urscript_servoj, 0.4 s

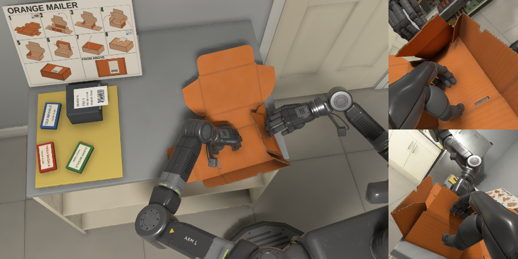R joints 32 27 -32 97 88 -69 -55, 429 -36 892, 2 42 -91, 6 90 42, 47, tips 15 16 124, 21 78 126, 4 78 125, -13 78 122, -28 81 109. L joints 51 41 -62 88 91 -66 -57, 448 135 818, 0 0 -100, 0 100 0, 46, tips 15 -16 124, 21 -78 125, 4 -77 125, -13 -78 122, -27 -80 109. Torso joints 314. Base. Camera 24 412 2048, 39 -15 -91, -30 -95 2
servoj([0.5545, 0.4704, -0.5544, 1.6876, 1.5446, -1.2109, -0.9529]) # right
rq_move(129) # right
set_thumb([0.015, 0.016, 0.124]) # right
set_index([0.021, 0.078, 0.126]) # right
set_middle([0.004, 0.078, 0.125]) # right
set_ring([-0.013, 0.078, 0.122]) # right
set_little([-0.028, 0.081, 0.109]) # right
servoj([0.8869, 0.7083, -1.0744, 1.5413, 1.5825, -1.1436, -0.9919]) # left
rq_move(133) # left
set_thumb([0.015, -0.016, 0.124]) # left
set_index([0.021, -0.078, 0.125]) # left
set_middle([0.004, -0.077, 0.125]) # left
set_ring([-0.013, -0.078, 0.122]) # left
set_little([-0.027, -0.080, 0.109]) # left
set_torso([0.314])
set_base([0.000, 0.000, 0.0000])

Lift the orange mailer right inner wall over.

servoj([0.7346, 0.4016, -0.7557, 1.6712, 1.2905, -1.3314, -0.7155]) # right
rq_move(128) # right
set_index([0.021, 0.078, 0.125]) # right
servoj([0.8864, 0.7090, -1.0743, 1.5422, 1.5825, -1.1433, -0.9917]) # left
rq_move(129) # left
set_middle([0.004, -0.078, 0.125]) # left
set_ring([-0.013, -0.079, 0.122]) # left
set_little([-0.027, -0.081, 0.109]) # left
